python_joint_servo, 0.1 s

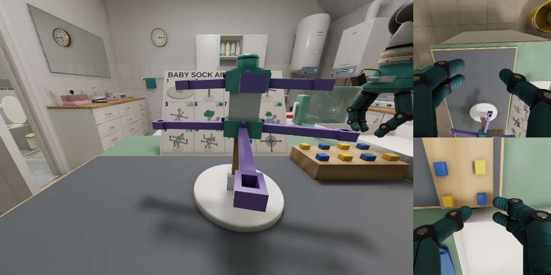R joints 86 74 -72 73 97 -87 18, 541 -421 111, 0 0 -100, 100 0 0, 27, tips 0 -23 145, 12 22 147, -12 22 146. L joints 120 90 -86 94 -67 103 26, 433 376 311, 0 0 -100, 100 -9 0, 46, tips 0 32 145, 12 -31 147, -12 -31 146. Torso joints 470. Base. Head 0 20. Camera 201 0 211, 94 0 -34, 0 -100 0
right.servo_j([1.495, 1.297, -1.258, 1.277, 1.686, -1.520, 0.309])
right.gripper.move(0.027)
right.move_thumb(0.000, -0.023, 0.145)
right.move_index(0.012, 0.022, 0.147)
right.move_middle(-0.012, 0.022, 0.146)
left.servo_j([2.089, 1.572, -1.494, 1.647, -1.169, 1.805, 0.458])
left.gripper.move(0.046)
left.move_thumb(0.000, 0.032, 0.145)
left.move_index(0.012, -0.031, 0.147)
left.move_middle(-0.012, -0.031, 0.146)
torso.move(0.470)
base.move(0.000, 0.000, 0.000)
head.move(0.000, 0.352)

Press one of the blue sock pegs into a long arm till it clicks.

right.servo_j([1.450, 1.284, -1.260, 1.283, 1.671, -1.473, 0.315])
left.servo_j([2.089, 1.572, -1.494, 1.647, -1.169, 1.804, 0.457])
left.move_thumb(0.000, 0.033, 0.145)
